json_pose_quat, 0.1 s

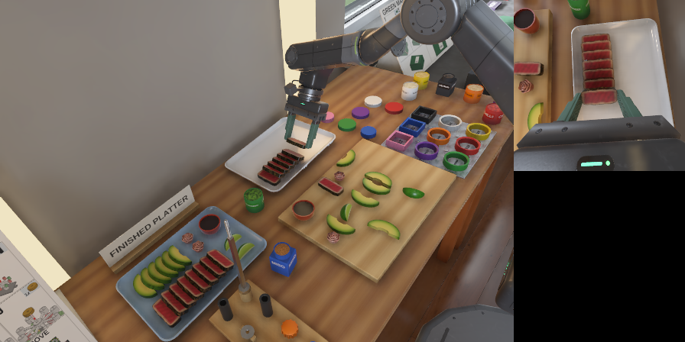R 736 -29 53, 2 46 -89, 100 -4 0, 65. Base. Camera 245 641 693, 53 -52 -67, -77 -63 -12
{"arm": {"position": [0.736, -0.029, 0.053], "rotation": [0.165, -0.702, -0.671, -0.172], "gripper": 0.065}, "base": [0.000, 0.000, 0.000]}

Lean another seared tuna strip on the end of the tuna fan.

{"arm": {"position": [0.736, -0.028, 0.049], "rotation": [0.165, -0.703, -0.671, -0.172], "gripper": 0.063}}
